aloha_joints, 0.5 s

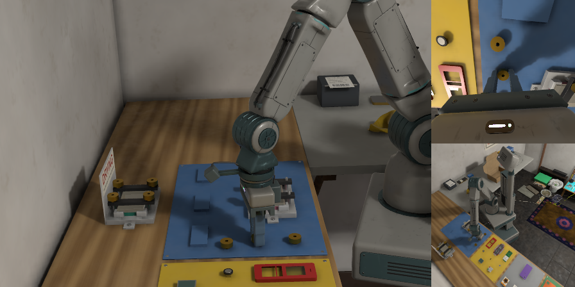R joints -28 20 16 126 -10 35 24, 353 264 820, 0 0 -100, 47 -89 0, 24. Torso joints 416. Camera 39 1336 1484, 32 -87 -38, -94 -33 -5
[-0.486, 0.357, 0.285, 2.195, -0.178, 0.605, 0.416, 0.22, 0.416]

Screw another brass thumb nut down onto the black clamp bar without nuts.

[-0.353, 0.215, 0.372, 2.201, -0.118, 0.738, 0.040, 0.14, 0.416]
